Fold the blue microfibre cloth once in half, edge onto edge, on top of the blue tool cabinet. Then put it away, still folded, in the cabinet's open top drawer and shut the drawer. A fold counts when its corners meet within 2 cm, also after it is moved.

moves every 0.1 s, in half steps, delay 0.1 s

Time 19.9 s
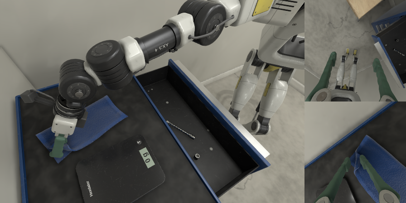C552 R437620293459586472484524596035e537551360 L648586295502600508404500526124e717501301

R499482501e494466503
R500462500e492440506
R507444504e493416510
R515436508
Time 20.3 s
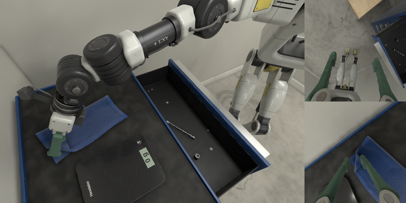C552 R437617293459586472484524596035e536544360 L647587294502600508404500526124e717501301

R515442508
R506470505
hold
R499504499
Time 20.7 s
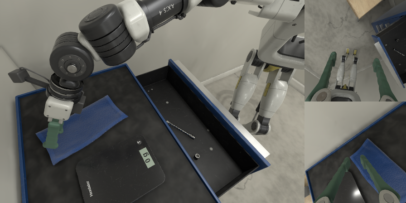C552 R439605294458586471484524596035e536529363 L648586295502600507404500526124e717501301

hold
R507500507503492500505
R522502520514472505500
R533504533523454507510
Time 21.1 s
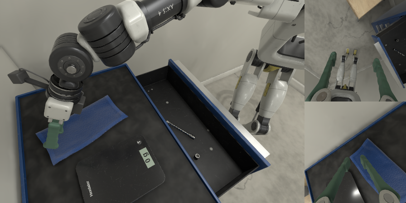C552 R439606295459587472482523596035e535528364 L648587294502600508404500526124e717501301

R536504538527446509500
R536506538527446509505
R537506537529446507500
R537506537529448507505
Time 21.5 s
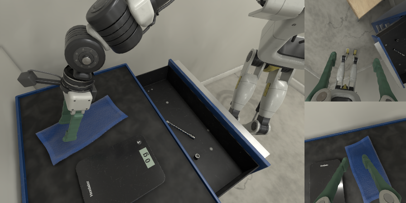C552 R447607302463589474446503584050e535515370 L648587295502600508404500526124e717501301

R534506537527448509500
R534506537526446507500e505468513
R534506537524446503500e498474523
R536506535523446499500e495480526
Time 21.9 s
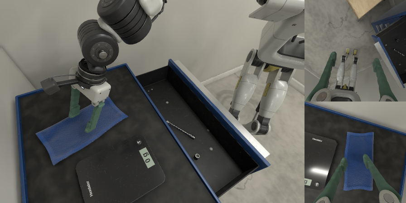C552 R455608311467592478418483554055e538506372 L648587294502600508404500526124e716501301

R536508535522444496500e498484523
R534508534521442495503e502486513
R533506533520442493500e504488504
R534506534518442492500e507488498
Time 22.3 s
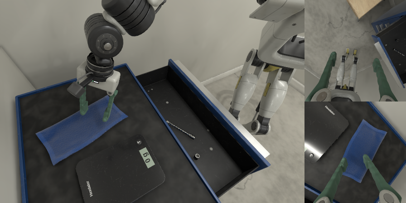C552 R462610318477596481403479512055e537501377 L648587295502600508404500526124e717501301

R534506534518442492500e507490498
R533506535520444493500e504494498
R533506535520444493500e506494497
R530506530517448494500e504496498
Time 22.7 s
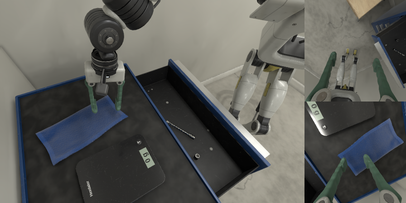C552 R470611326489599488407485467058e539499377 L648587295502600508404500526124e717501301

R521504522513462495500
R513502515508476497500
R506500508504488498500e499500501
hold
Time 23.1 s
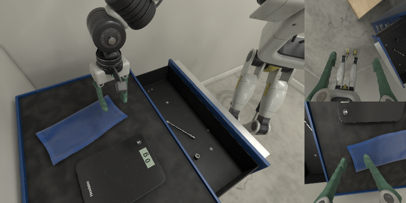C552 R475612331494600495421492439058e540498376 L648587295502600508404500526124e717501301

hold
hold
hold
hold
hold
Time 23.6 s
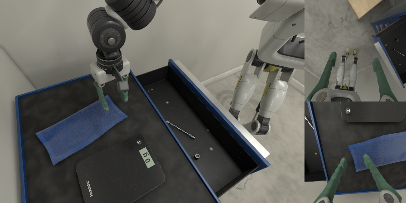C552 R475612331495600495422493438058e540498377 L648587294502600508404500526124e717501301

hold
R489524503500494500500
R478546507501488501500
R476552508501488501500
R482544505500492500500
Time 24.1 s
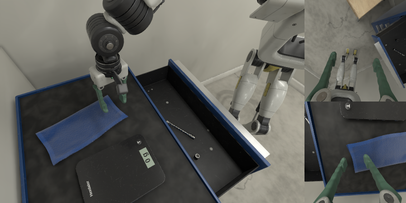C552 R473617332495600496425493435058e538502375 L648587295502600507404500526124e717501301

R492536503
R497526500499498501489
R497514497
R494510495500500500480
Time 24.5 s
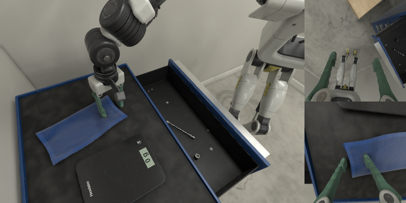C552 R470624333495600495427493432058e535508374 L648586295502600507404500526124e717501301

R491510492
R488510489500500500470
R488510489500500500500
R488510489500500500461
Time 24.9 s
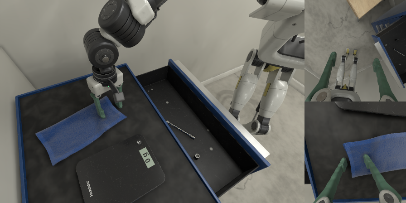C552 R469624332495600496427493431057e535510373 L648586295502600507404500526124e717501301

R493510493
R494510497501500499490
R493508496501500499490
R490508493501500499491
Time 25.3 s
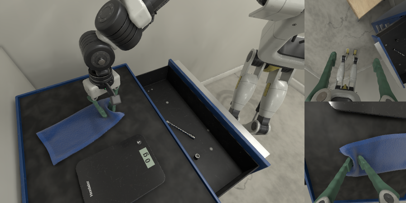C552 R467625329494600495428492431018e535513372 L648587295502600508404500526124e717501301

R491510492501502499490
R496508496501502499491
R500508503501500499495
R500508503500500500494
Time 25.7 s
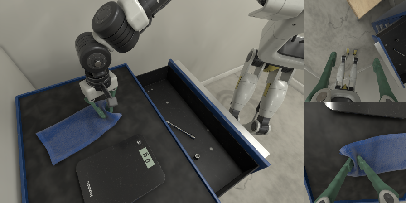C552 R465625328495600496427493432012e534515371 L648587295502600507404500526124e717501301

R500508503500500500495
hold
hold
hold
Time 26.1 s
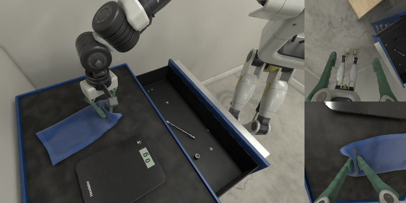C552 R465625328494600495428492431008e534515371 L648586295502600508404500526124e717501301

hold
hold
R499480501499500501500
R499450501496502504500
R503430503493506507500
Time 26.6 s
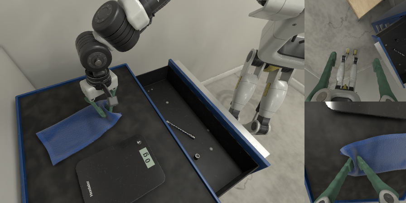C552 R465623328494600495428492431007e535513372 L648587294502600508404500526124e717501301

R509424508492512512500
R512418514489520515500e523414546
R514416518491528516500e518420566
R515418522491530516500e512434576
